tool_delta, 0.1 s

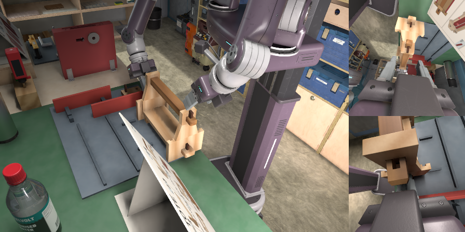R -70 567 818, 31 78 -54, -87 -1 -50, 6. L 79 405 564, -30 81 50, -87 -1 -50, 56. Camera 656, 3 63 77, 100 -4 0

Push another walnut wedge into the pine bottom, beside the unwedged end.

R502500500500500500495 L500500500
